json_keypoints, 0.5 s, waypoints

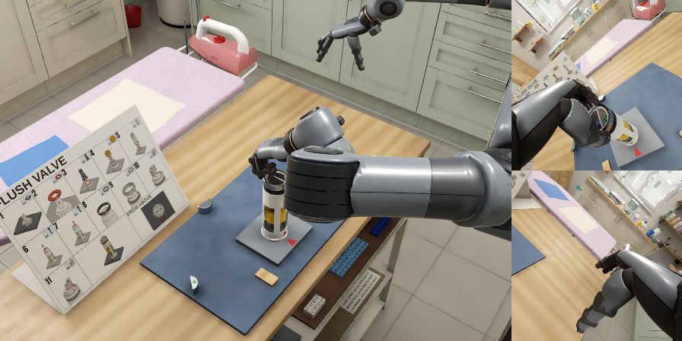R 557 -404 1094, 0 0 -100, 100 0 0, 96, tips 17 -13 122, 29 106 123, 6 107 125, -18 107 121. L 528 64 1061, 0 1 -100, -99 14 1, 53, tips 17 -12 124, 27 -81 125, 6 -82 125, -13 -40 59. Base. Camera 143 916 1940, 34 -65 -68, -89 -45 0
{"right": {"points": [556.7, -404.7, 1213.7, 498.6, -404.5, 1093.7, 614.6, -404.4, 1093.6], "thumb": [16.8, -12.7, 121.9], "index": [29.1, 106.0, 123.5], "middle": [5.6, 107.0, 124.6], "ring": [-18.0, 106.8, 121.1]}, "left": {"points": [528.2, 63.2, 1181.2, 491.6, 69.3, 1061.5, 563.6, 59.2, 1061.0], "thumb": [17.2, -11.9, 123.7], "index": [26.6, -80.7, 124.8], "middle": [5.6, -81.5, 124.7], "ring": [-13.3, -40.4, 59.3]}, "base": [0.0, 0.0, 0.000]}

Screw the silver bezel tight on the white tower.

{"right": {"points": [556.6, -404.4, 1214.0, 498.5, -404.3, 1094.1, 614.5, -404.3, 1094.0]}, "left": {"points": [527.5, 65.6, 1180.3, 510.8, 89.8, 1060.4, 542.5, 41.6, 1060.2], "thumb": [16.5, -22.6, 122.6], "index": [26.7, -75.3, 124.5], "middle": [5.6, -76.2, 124.2], "ring": [-13.3, -41.8, 57.4]}, "base": [-0.1, 0.0, 0.000]}
